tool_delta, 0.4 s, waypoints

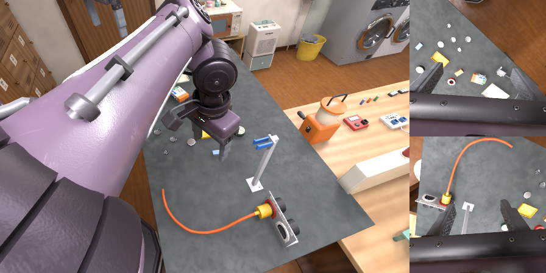R 23 392 292, 3 100 2, -69 0 72, 72. L -273 279 636, 0 100 0, -82 0 57, 110. Base. Camera 771, 2 78 63, 100 -3 0

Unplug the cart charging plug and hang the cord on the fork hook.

R465428620503494524500 L501501500500500500500 B500500500
